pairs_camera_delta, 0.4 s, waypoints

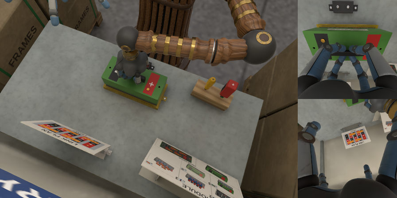R -284 -294 692, -11 77 63, 16 64 -75, 195, tips 0 -110 179, 146 0 158, 0 109 179, -146 0 157. L -68 -115 987, 0 30 95, 92 -37 12, 22, tips 0 21 178, 21 1 177, -1 -21 178, -22 -1 177. Base. Camera 1897, 0 -31 -95

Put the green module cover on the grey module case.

R: position x=+0 y=+0 z=+0 thumb thumb_x=+0 thumb_y=+0 thumb_z=+0 index index_x=+0 index_y=+0 index_z=+0 middle middle_x=+0 middle_y=+0 middle_z=+0 ring ring_x=+1 ring_y=+0 ring_z=+0 | L: position x=+0 y=+3 z=+9 rotation rx=-0.5 ry=-0.2 rz=+0.6 grip=-15 thumb thumb_x=+0 thumb_y=-2 thumb_z=-1 index index_x=-2 index_y=-1 index_z=-1 middle middle_x=+1 middle_y=+3 middle_z=-1 ring ring_x=+2 ring_y=+1 ring_z=-1 | base forward=+0 left=+0 turn_left=+0.0
